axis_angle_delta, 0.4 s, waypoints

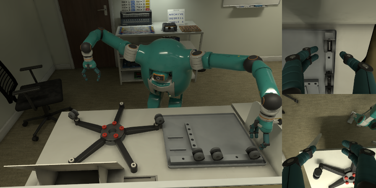R 284 -472 192, 1 0 -100, -35 94 0, 67, tips 0 -43 145, 12 41 147, -12 42 147. L 514 584 145, 0 6 -100, 95 31 2, 56, tips 0 37 146, 12 -36 147, -12 -36 147. Base. Camera 1292 286 872, -77 -29 -56, -34 94 -3

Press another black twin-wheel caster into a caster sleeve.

right position: 0.0 0.0 0.0; gripper: 6.7; thumb: 0.0 0.0 0.0; index: 0.0 0.0 0.0; middle: 0.0 0.0 0.0
left position: 0.1 1.0 -1.2; rotation: 0.13 -0.18 0.98 3.0; gripper: 5.6; thumb: 0.0 0.0 0.0; index: 0.0 0.0 0.0; middle: 0.0 -0.1 0.0
base: 0.0 0.0 0.0
